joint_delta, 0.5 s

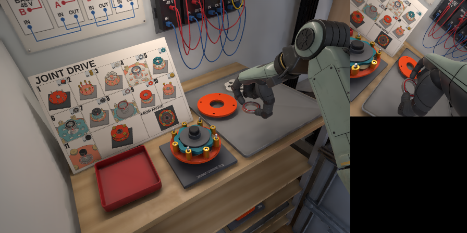R joints 27 0 121 17 -86 -23, 521 -131 105, 3 1 -100, 100 2 3, 28, tips 22 24 130, 22 87 131, 8 54 76, -14 52 67. Torso joints 681. Base. Camera 155 265 504, 72 -31 -62, -48 -87 -11

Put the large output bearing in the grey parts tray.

R632531355571566346485t499505498i501492498m500500500r500500500 B500500500
